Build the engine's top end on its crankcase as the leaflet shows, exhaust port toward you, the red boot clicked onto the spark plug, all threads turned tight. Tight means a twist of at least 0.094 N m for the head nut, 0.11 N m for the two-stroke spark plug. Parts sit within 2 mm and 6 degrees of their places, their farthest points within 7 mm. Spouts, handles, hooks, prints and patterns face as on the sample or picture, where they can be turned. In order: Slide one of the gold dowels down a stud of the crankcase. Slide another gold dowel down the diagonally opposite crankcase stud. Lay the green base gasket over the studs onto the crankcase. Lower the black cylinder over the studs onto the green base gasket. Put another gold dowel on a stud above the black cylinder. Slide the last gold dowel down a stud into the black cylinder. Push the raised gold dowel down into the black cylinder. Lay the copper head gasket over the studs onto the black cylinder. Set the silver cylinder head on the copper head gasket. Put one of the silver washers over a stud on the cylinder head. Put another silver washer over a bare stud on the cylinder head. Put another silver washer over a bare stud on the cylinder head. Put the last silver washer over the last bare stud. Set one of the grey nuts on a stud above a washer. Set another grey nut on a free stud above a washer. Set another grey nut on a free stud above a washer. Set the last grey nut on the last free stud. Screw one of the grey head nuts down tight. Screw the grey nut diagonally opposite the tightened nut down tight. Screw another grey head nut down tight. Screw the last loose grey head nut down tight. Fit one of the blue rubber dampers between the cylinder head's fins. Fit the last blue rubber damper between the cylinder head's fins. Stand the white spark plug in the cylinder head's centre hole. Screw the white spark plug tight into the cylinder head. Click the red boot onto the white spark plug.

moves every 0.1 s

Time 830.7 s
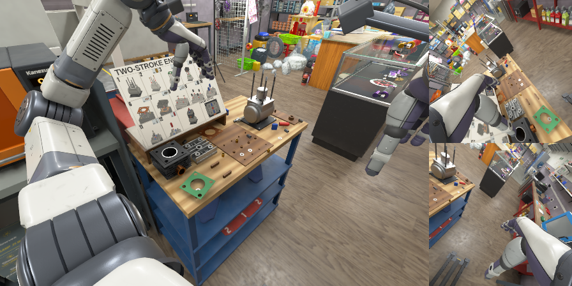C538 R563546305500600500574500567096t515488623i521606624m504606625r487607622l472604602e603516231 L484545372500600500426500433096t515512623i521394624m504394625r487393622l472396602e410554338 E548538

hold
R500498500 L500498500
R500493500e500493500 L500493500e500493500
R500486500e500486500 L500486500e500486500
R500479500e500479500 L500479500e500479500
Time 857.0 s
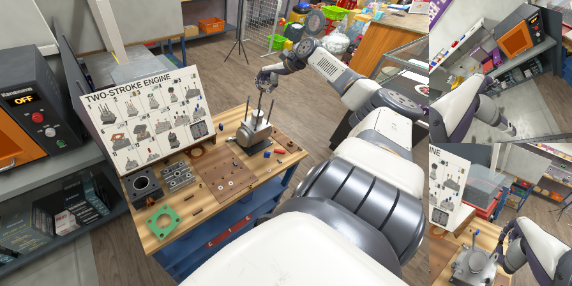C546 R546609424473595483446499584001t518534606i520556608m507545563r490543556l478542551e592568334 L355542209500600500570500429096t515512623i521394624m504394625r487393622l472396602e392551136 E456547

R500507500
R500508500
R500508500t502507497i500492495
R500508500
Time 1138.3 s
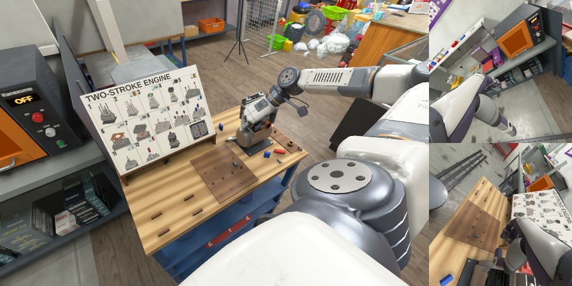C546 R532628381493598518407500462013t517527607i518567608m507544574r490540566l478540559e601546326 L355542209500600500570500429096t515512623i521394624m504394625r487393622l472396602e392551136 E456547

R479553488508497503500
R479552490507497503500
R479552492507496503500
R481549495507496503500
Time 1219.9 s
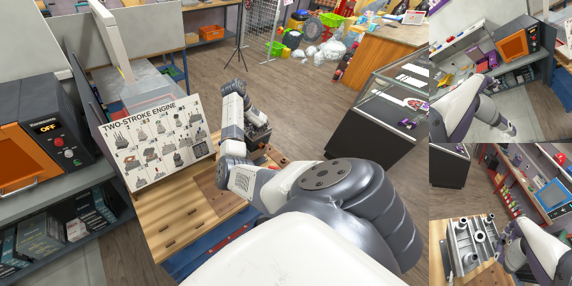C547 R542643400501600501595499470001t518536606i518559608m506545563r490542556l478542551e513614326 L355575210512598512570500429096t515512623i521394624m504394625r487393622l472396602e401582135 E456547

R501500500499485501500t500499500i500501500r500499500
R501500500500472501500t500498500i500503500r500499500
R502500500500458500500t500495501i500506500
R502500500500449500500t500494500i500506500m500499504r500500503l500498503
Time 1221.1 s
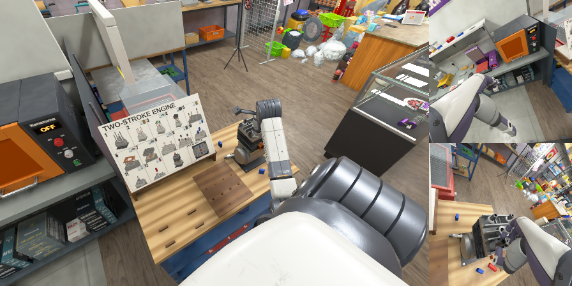C546 R542643401501600500507500600010t517529606i517565608m506544574r490541565l478540558e552630303 L355575210512598512570500429096t515512623i521394624m504394625r487393622l472396602e400582135 E456547

R499499502500442501500r500500501
R499500502500442501500
R498500501500441501500l501499501e534474524
R498500501500442501500
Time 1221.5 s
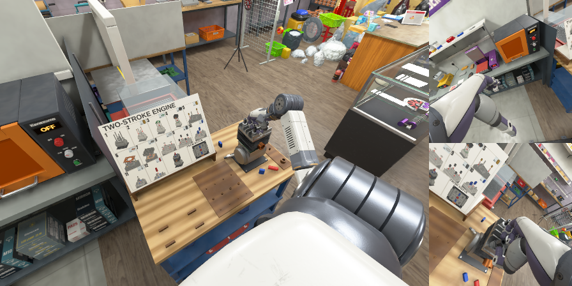C546 R542643401501600500436501577010t517530606i517565608m506544574r490541566l478540559e569622309 L355575210512598512570500429096t515512623i521394624m504394625r487393622l472396602e400582135 E456547

R497500501500442501500
R498499501499441501500e508465542
R498500500499441501500
R499499500500444501500
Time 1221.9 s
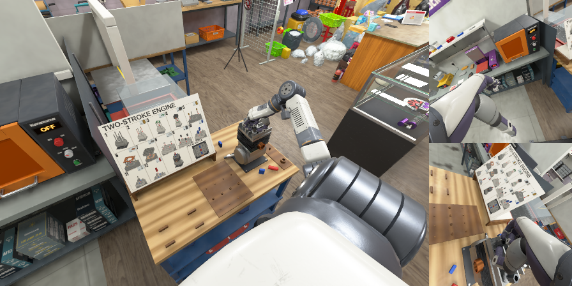C546 R541643401501600500401501511010t517530606i517565608m506544574r490541566l479539560e573609324 L355575210512598512570500429096t515512623i521394624m504394625r487393622l472396602e400582135 E456547

R499499499500452500500
R500499499500461500500
R500499499500477500500
R500499500500490500500
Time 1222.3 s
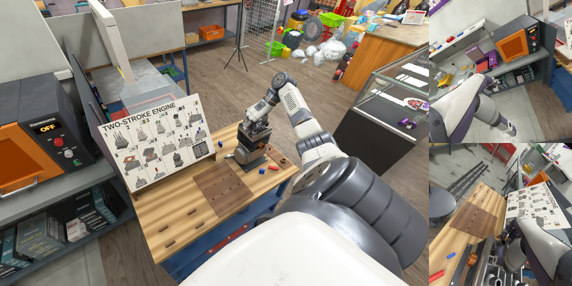C547 R541643401500600500408500462010t517530606i517565608m506544574r490541566l479539560e569599335 L355575210512598512570500429096t515512623i521394624m504394625r487393622l472396602e400582135 E456547

R500500500
hold
hold
R500501500500501500500t500505500i501494499
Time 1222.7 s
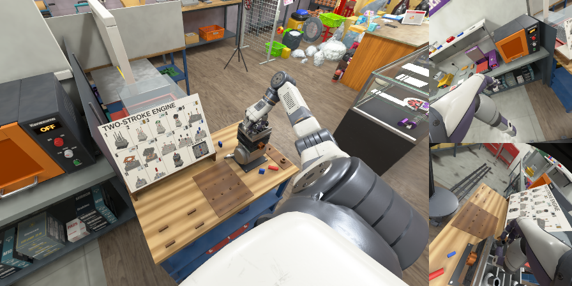C546 R541643401500600500409501458010t517530606i517565608m506544574r490541566l479539560e569599336 L355575210512598512570500429096t515512623i521394624m504394625r487393622l472396602e400582135 E456547

hold
R500500500500502500500i501495500
R500500500500504500500t500497500i500495500
R500500500500514500500t501503498i501495498e510506490
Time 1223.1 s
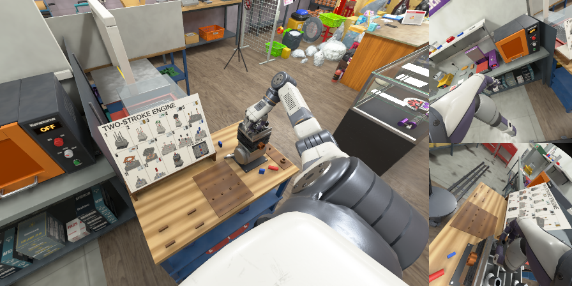C546 R541643401500600500408501461004t517532606i518558608m507544574r490541566l479539560e569599335 L355575210512598512570500429096t515512623i521394624m504394625r487393622l472396602e400582135 E456547

R500500500500526500500t502517490i503484489m500500498r500500497l500500498
R501500500500541500500t504527482i506478481m500500497
R502500500500550501500t504525484i505478483m500500497r500500497l501500497
R502500499500556501500t503527481i505476480m500500497r500500497e508535455
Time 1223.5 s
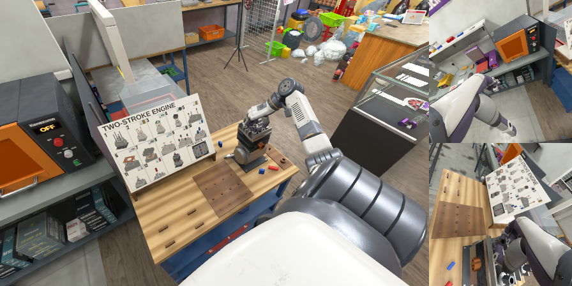C547 R541643401500600500401500514001t520534606i518558608m507544571r490540563l479539557e575606325 L355575209512598512570500429096t515512623i521394624m504394625r487393622l472396602e400582135 E456547

R501500498500558500500t503528479i507474477m500500497l501501497
R501500498500559500500t502528478m500500497r500500497
R500500498500558500500t503530476i508471474m500500497r500500497l500500498e486531464
R500500498500557500500m500500497l500500498
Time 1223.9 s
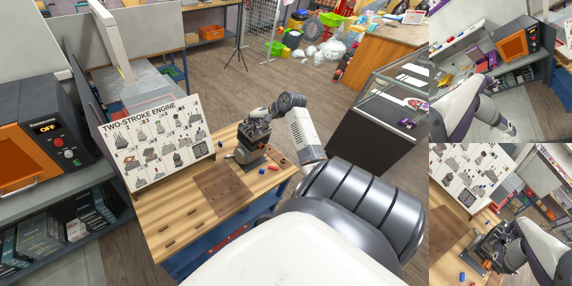C547 R542643401500600500431500572001t520536606i518559608m507544567r491540560l479540554e574619310 L355575210512598512570500429096t515512623i521394624m504394625r487393622l472396602e400582135 E456547

R499500498500558499500i508470474m500500497r499501497l500500498
R499500499500558499500e460524486
R498500499500558499500m500501498l500501499
R498500499500557500500
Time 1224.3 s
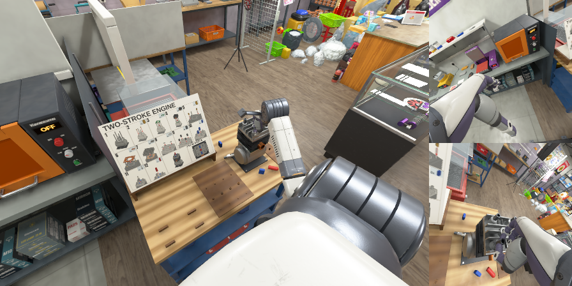C546 R542643401500600500509500600001t520536606i518559608m507544564r490541557l479540552e560628303 L355575210512598512571500429096t515512623i521394624m504394625r487393622l472396602e400582135 E456547

R498500500500558500500t502529476i508469473m500501498r500501499l500501499
R498500500500558500500
R498500500499558500500
R498500501499558500500r500501499l500501499
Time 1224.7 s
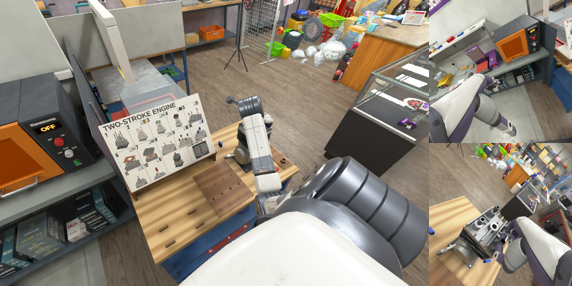C546 R542643400500600500574500567001t519536606i518559608m507545562r490542556l478541551e540630308 L355575210512598512570500429096t515512623i521394624m504394625r487393622l472396602e401582136 E456547

R499500501499558500500
R499500501500559499500e446476534
R499500501499557500500e447469535
R499500501499550500500e454466533
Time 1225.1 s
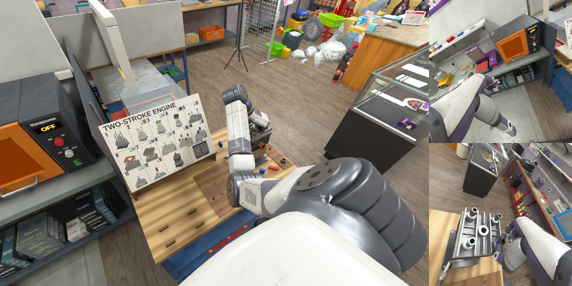C546 R542643400500600501600500498001t519536606i518559608m507545562r490543556l478542551e521622319 L355575210512598512571500429096t515512623i521394624m504394625r487393622l472396602e401582135 E456547

R500500501499539500500
R500499501499523500500
R501499501500510500500
hold
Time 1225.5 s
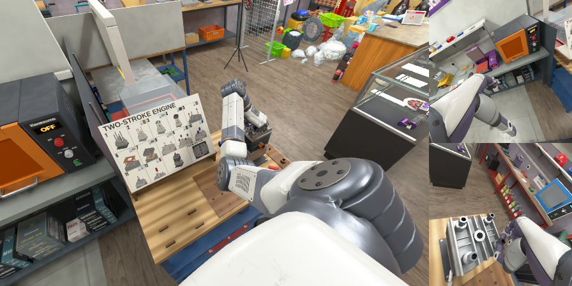C546 R541643400501600500596499471001t519536606i518559608m507545562r490543556l478542551e513615326 L355575210512598512570500429096t515512623i521394624m504394625r487393622l472396602e401582135 E456547

hold
R500500500
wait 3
R500500500500500500500
Rt502528477i508469472
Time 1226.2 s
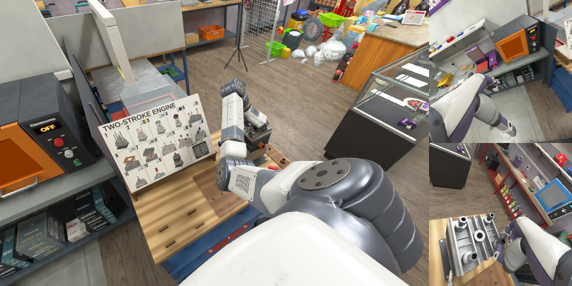C546 R541643400501600500596499470001t519537606i518560608m507545562r490543556l478542551e513615326 L355575210512598512570500429096t515512623i521394624m504394625r487393622l472396602e401582135 E456547

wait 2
Rt502527479i508470473
R501500500t500515491i504483489
R502500501500497501500t500499500i500499500
R502500501500486501500t500498500i500503500
R502500501500473501500t500496500i499505500
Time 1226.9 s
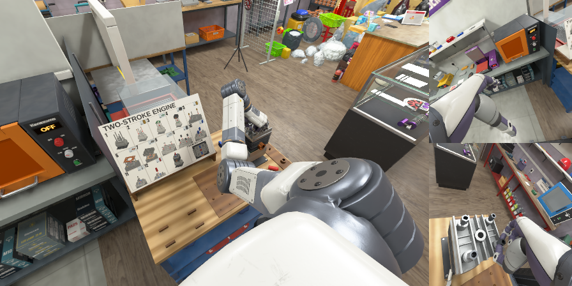C547 R542643400500600500598500481004t519534607i518561608m507545562r490543556l478542551e514616325 L355575210512598512570500429096t515512623i521394624m504394625r487393622l472396602e401582135 E456547

R502500500500459500500t500494500i499507500m500499503r500499502l500499502
R502500500500450500500t499494500i500503500m500498507r500499504l500499503
R501500500500445500500t499497500m500499508r500497505l501498506
R500500501500442500500t499500500m500499507r500499506l501499503e539524468
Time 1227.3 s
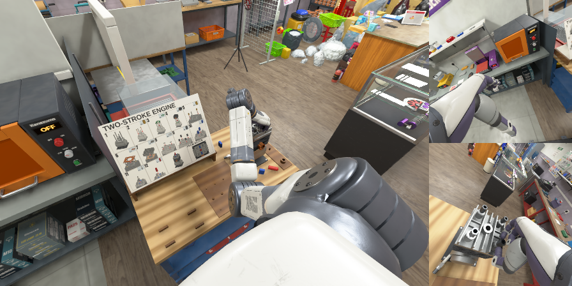C546 R542643400500600500590500544011t518528606i518565608m507543570r490540560l478540555e521626313 L355575210512598512570500429096t515512623i521394624m504394625r487393622l472396602e401582135 E456547

R500500501500443500500m500500505
R501500501500442500500r500501503l500500502
R502500502500443500500r500500502
R501500502500443501500r500500502
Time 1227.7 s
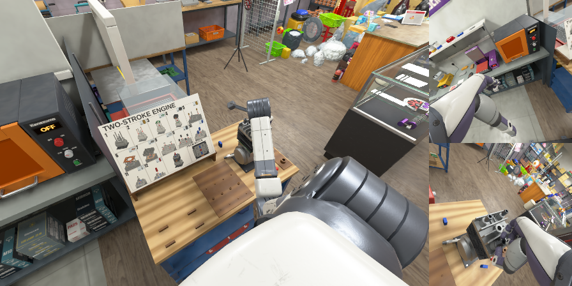C546 R542643401501600500534500594010t518529606i518565608m507543574r490541565l478540557e538631304 L355575210512598512570500429096t515512623i521394624m504394625r487393622l472396602e401582135 E456547

R501499502500443501500l500500502
R500499501500442501500r500500501
R500500501500443501500
R500500502500443501500l501499501
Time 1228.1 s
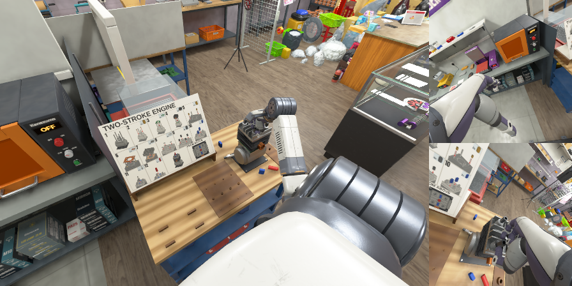C546 R541643401501600500460501592010t518529606i518565608m507543574r490540566l478540559e558628305 L355575210512598512570500429096t515512623i521394624m504394625r487393622l472396602e400582135 E456547

R500500502500443501500
R500500501500443501500
R499500501499442501500e519468536
R499499501499442501500
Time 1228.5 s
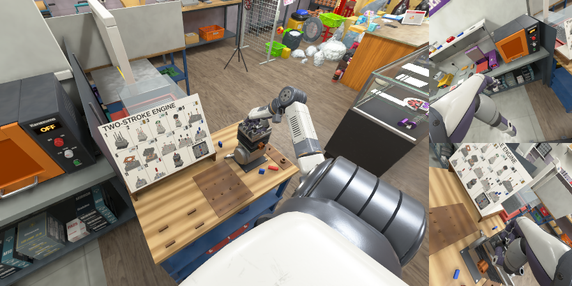C546 R541644401501600500408501539010t518529606i518565608m507543574r490540566l479539560e570618315 L355575210512598512570500429096t515512623i521394624m504394625r487393622l472396602e400582135 E456547

R499499501499442501500
R500500500499445500500
R500499500500452500500
R500499500500461501500e494470530
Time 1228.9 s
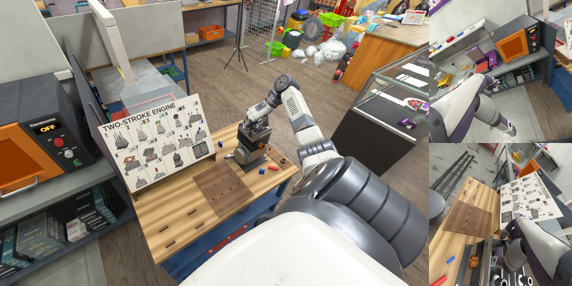C547 R541643401501600500404501472010t518529606i518565608m507543574r490540566l479539560e570604331 L355575210512598512570500429096t515512623i521394624m504394625r487393622l472396602e401582135 E456547

R501499500500477501500
R501499499500490500500
hold
R500500500
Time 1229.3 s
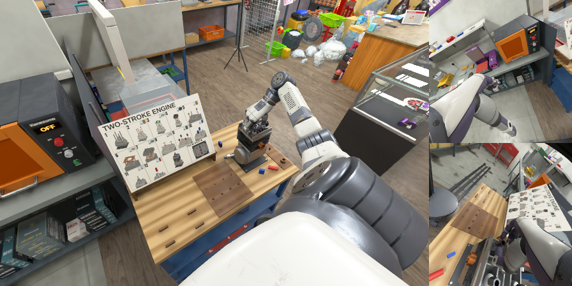C546 R541643401500600500409500458010t518529606i518565608m507543574r490540566l479539560e569599335 L355575210512598512570500429096t515512623i521394624m504394625r487393622l472396602e400582135 E456547

hold
hold
R500501500500501500500t500505500i501494500
hold
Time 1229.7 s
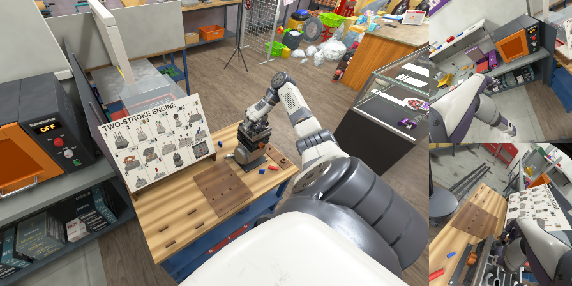C547 R541643401500600500409500459006t518532607i518562608m507543574r490540566l479539560e569599335 L355575210512598512570500429096t515512623i521394624m504394625r487393622l472396602e401582135 E456547

R500500500500502500500i500494500
R500500500500504500500t500497500i500494500
R500500500500514500500t501504497i501494496l500500499
R500500500500526500500t502518489i504483487m500500498r500500497l500500498
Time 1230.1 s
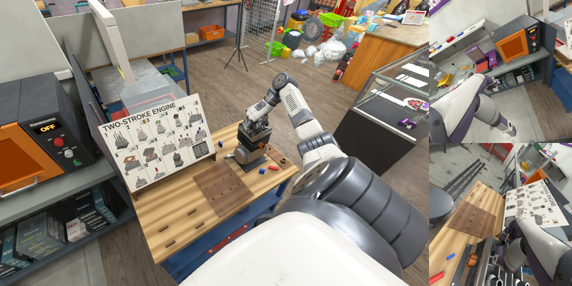C547 R541643401500600500405500470003t518532606i519557608m507543574r490540566l479539559e570600334 L355575210512598512570500429096t515512623i521394624m504394625r487393622l472396602e401582135 E456547

R501500501500540500500t504529481i506476479m500500497l500500497
R502500500500550500500t505530478i507474477m500500497r500500497l501500497
R502500500500556500500t504532476i507472475m500500497r500500497
R501500499500558500500m500500497r500500497l501501498
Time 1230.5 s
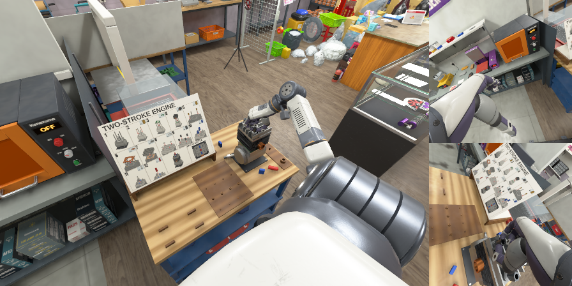C547 R541643401501600500406501534001t520535606i518559608m507543570r490540562l479539556e575610320 L355575210512598512571500429096t515512623i521394624m504394625r487393622l472396602e400582135 E456547

R500500498500557500500i508470474m500500497r500500497l500500498e493532459
R499500498500557500500t502529476m500500497r500500497l500500498
R499500498500557500500t502528477m500500497l500500498
R498500498500557500500i508469473m500500497r500501498l500501498e468526479
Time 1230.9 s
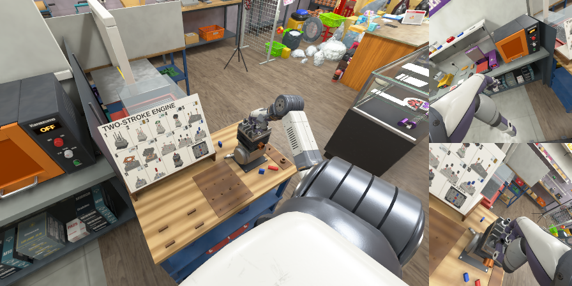C546 R542643401500600500455500589000t520537606i518560608m507543566r491540559l479540553e571622307 L355575210512598512570500429096t515512623i521394624m504394625r487393622l472396602e400582135 E456547

R498500499500557500500
R497500499500557500500m500501498r499501498l500501499
R497500500499557499500
R497500500499558500500
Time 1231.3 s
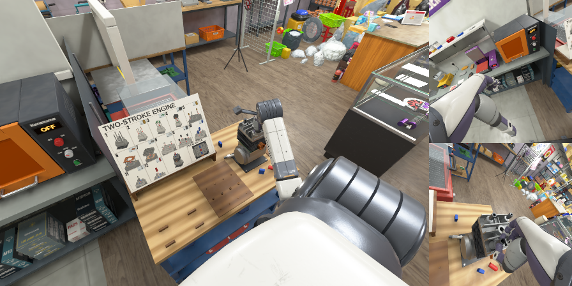C546 R543643400500600501528500596000t520537606i518559608m507544563r490541557l478541552e555629303 L355575210512598512570500429096t515512623i521394624m504394625r487393622l472396602e400582136 E456547

R497500501499558500500m500501499r500502499l500501499
R497500501499557500500
R498500502499557500500
R498500502499558500500
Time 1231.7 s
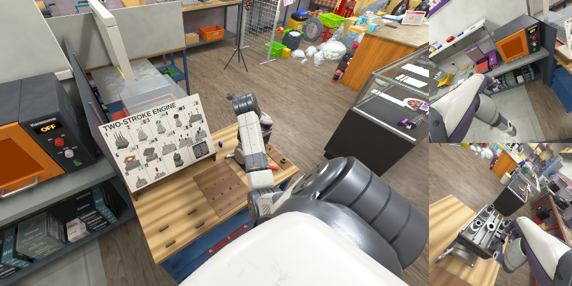C546 R542643400499600501586500551001t520536606i518559608m507545563r490543556l478542551e535629310 L355575210512598512570500429096t515512623i521394624m504394625r487393622l472396602e401582136 E456547

R498500502499558500500e446475535
R499500502499556500500
R499499502499549500500e455466534
R500499502499539500500
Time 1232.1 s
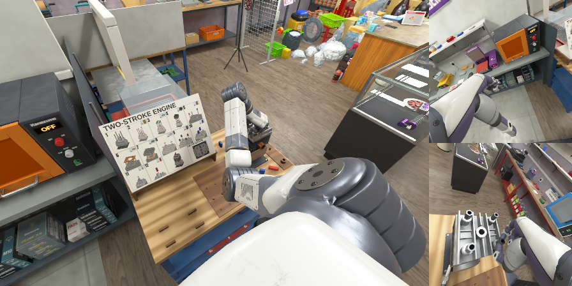C546 R542643399500600501599500485001t520537606i518559608m507545563r490543556l478542551e518620321 L355575210512598512570500429096t515512623i521394624m504394625r487393622l472396602e401582135 E456547

R500499502499524500500
hold
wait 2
Rt501527477i508469472
R501500500500500500500
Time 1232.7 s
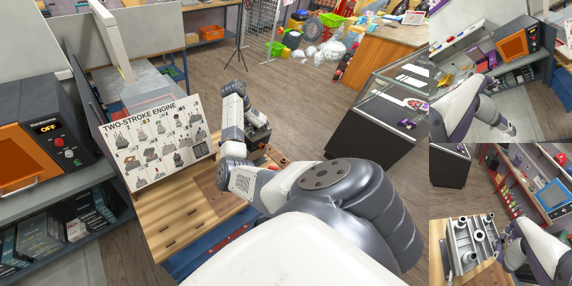C546 R541644400501600501595499470001t520537606i518559608m507545563r490543556l478542551e513615326 L355575210512598512570500429096t515512623i521394624m504394625r487393622l472396602e401582135 E456547

hold
hold
hold
R502500501499499501500t500518488i505478485
R502499502499496501500t500503498i501495498
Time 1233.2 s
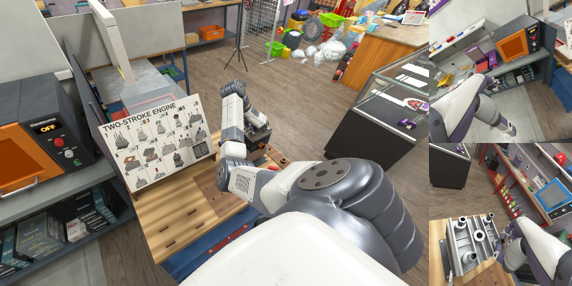C546 R541644399501600501595499470001t520536606i518559608m507545563r490543556l478542551e513615326 L355575210512598512570500429096t515512623i521394624m504394625r487393622l472396602e401582135 E456547

R502499502499486501500t500498500i500502500
R502500502499473501500t500497500i499505500
R502500501499459500500t500494501i499508500m500499502r500499501l500499501
R501499501500448500500t499494501i499505500m500499505r500499502
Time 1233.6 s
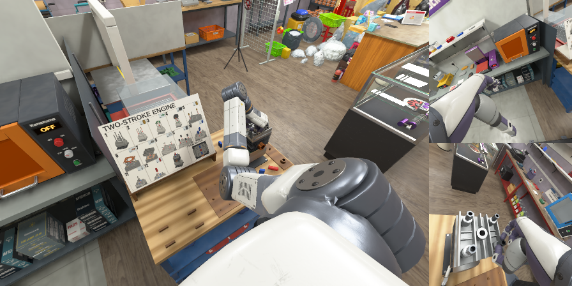C547 R542644400500600500600500492006t520533607i518562608m507545563r490543556l478542551e516620320 L355575210512598512570500429096t515512623i521394624m504394625r487393622l472396602e401582135 E456547

R500499500500443500500t498496499i500502499m500500506r500498506l501498505
R499499500500442500500t498499499m500500506r500499504l501499504e538524468
R499500501500442500500t499501499m499500506r500498504
R500500502500441500500i500499500m499499505r500498503l500500502
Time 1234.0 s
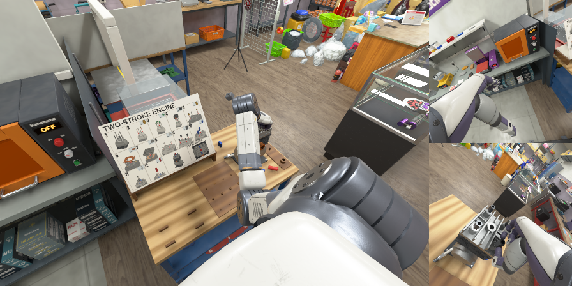C546 R542643400500600500573500568012t518528606i518565607m507544571r490540561l479540555e529630308 L355575210512598512570500429096t515512623i521394624m504394625r487393622l472396602e401582135 E456547

R500500502500442500500r500499503
R500500502500442500500t500501500l500500502
R500500502500443500500r500500502l500500502
R499499502500442501500r500501502
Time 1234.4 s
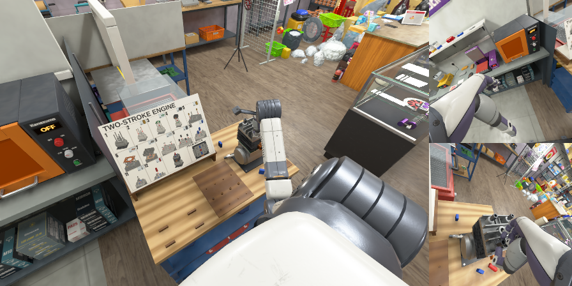C546 R542643401501600500507500600010t518529606i518565608m506543574r490539565l478540558e548631303 L355575210512598512570500429096t515512623i521394624m504394625r487393622l472396602e401582135 E456547

R499500501499442501500
R499500501499442501500l501500501
R499500502500442501500
R499500502500442501500e527471531
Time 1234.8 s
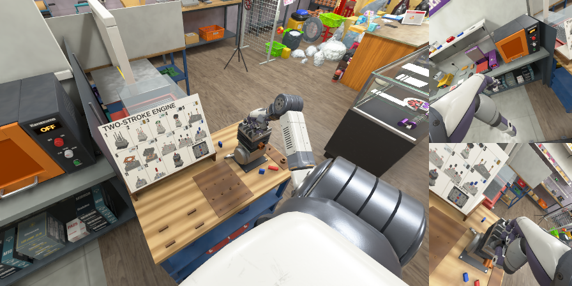C546 R542643401501600500436501577009t518529606i518565608m506543574r490540566l479540559e566623309 L355575210512598512570500429096t515512623i521394624m504394625r487393622l472396602e400582135 E456547

R499500501499442501500
R498500500499443501500
R499500500499443500500
R499500500500444500500
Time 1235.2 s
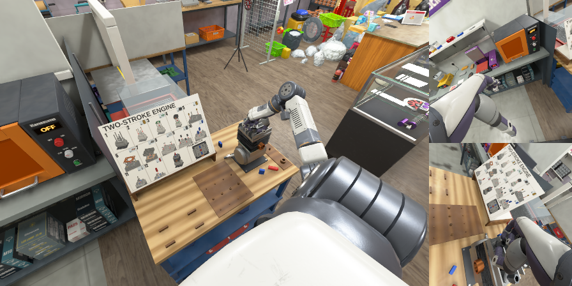C546 R541644401501600500402501522009t518529606i518565608m506543574r490540566l479540559e571611323 L355575210512598512570500429096t515512623i521394624m504394625r487393622l472396602e401582135 E456547

R500499500500451500500
R500499500500461501500e493470530
R500499500500477501500
R501499500500490500500
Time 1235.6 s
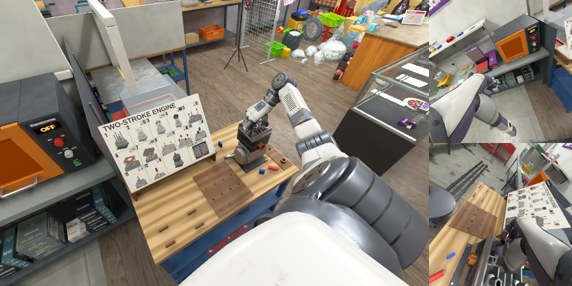C547 R541643401500600500408500460009t518529606i518565608m506543574r490540566l479540559e569599335 L355575210512598512570500429096t515512623i521394624m504394625r487393622l472396602e401582135 E456547

hold
hold
hold
R499500500500501500500t500505500i501495500
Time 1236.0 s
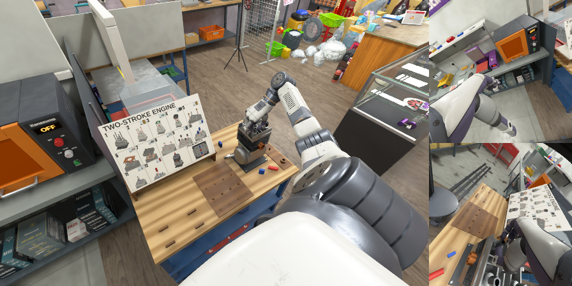C546 R541643401500600500409500458009t518529606i518565608m506543574r490540566l479540559e569599336 L355575210512598512570500429096t515512623i521394624m504394625r487393622l472396602e401582135 E456547

hold
R500500500500502500500i501495500
R500500500500504500500t500497500i500495500
R500501500500514500500t500498500i500499500
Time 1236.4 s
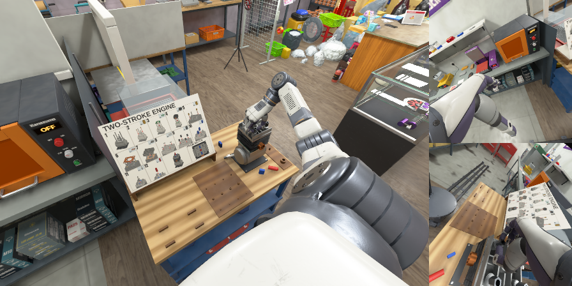C547 R541643401500600500408500462005t518531606i518559608m506543574r490540566l479540559e569599335 L355575210512598512570500429096t515512623i521394624m504394625r487393622l472396602e401582135 E456547

R500501500500526500500t501511494i502489493m500500499r500500498l500500499
R501501500500540500500t503524486i505479484m500500497r500500497l500500497
R502500500500550500500t504531478i506474477r500500497
R502499500500556500500i506474478m501500497r500500497l500500498
